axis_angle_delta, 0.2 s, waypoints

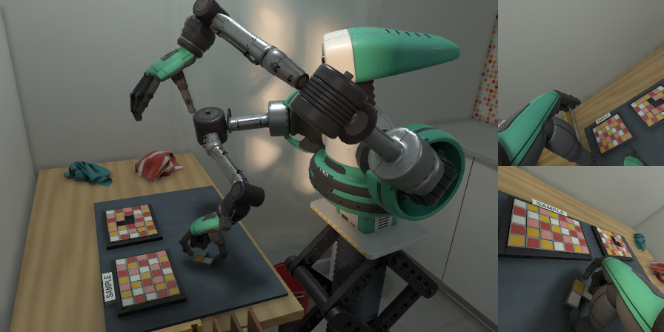R 418 -63 23, 1 -1 -100, 78 -63 2, 36, tips 15 12 112, 15 82 114, 6 43 74, -10 40 66, -22 39 60. L 489 -87 407, 0 0 -100, -100 0 0, 96, tips 15 12 123, 21 -106 124, 4 -106 125, -13 -107 122, -28 -104 102. Base. Camera 652 770 648, -36 -85 -39, -92 38 2

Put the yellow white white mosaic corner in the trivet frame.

right position: 0.1 0.0 -0.8; rotation: 0.71 0.05 -0.71 0.7; gripper: 3.0; thumb: 0.1 0.5 -0.5; index: 0.0 -0.5 -0.6; middle: 0.0 0.0 -0.1; ring: 0.0 0.0 -0.1; little: 0.0 0.0 0.0
left position: 0.0 0.0 0.0
base: 0.0 0.0 0.0
